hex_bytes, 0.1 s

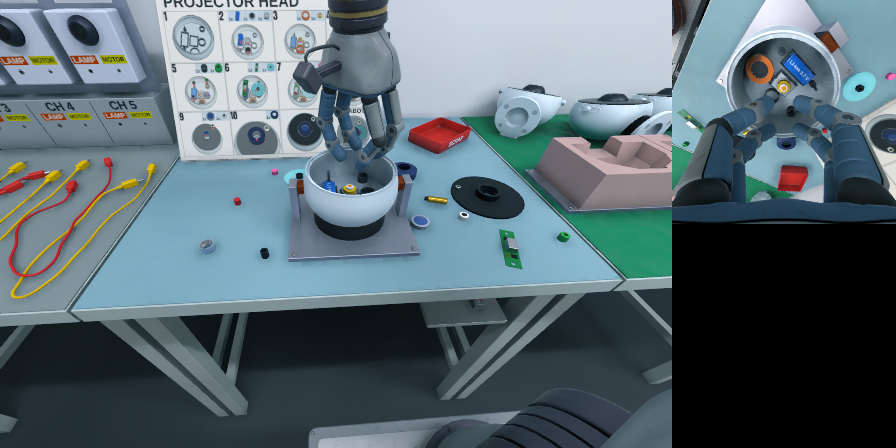R 33 189 359, 7 99 8, -75 0 66, 20, tips 19 -18 147, 18 18 147, -18 18 146, -18 -18 146. Base. Head -4 43. Camera 1071, 0 68 73, 100 0 0

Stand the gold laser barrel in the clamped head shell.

7EE7F67FB7FC8007D5D538007ED8008008128008008128008007EE800800800800800800
